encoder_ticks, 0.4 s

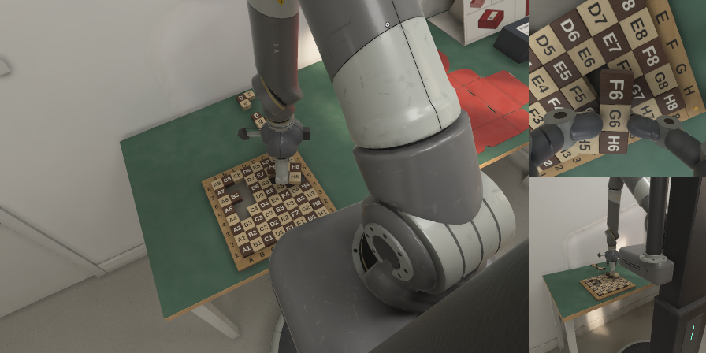R joints -10 37 -4 131 11 12 16, 447 43 55, 2 0 -100, 90 -44 2, 21, tips 0 -26 158, 30 127 155, 0 19 160, -30 126 156. Torso joints 818. Base. Camera -39 189 775, 55 -10 -83, -34 -93 -12
1930,2471,1998,3542,2178,2187,2227,21,0,-26,158,30,127,155,0,19,160,-30,126,156,818,0,0,2048

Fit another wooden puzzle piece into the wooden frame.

1983,2479,2051,3540,2028,2174,2036,7,0,-20,155,30,127,155,0,9,155,-30,126,156,818,0,0,2048
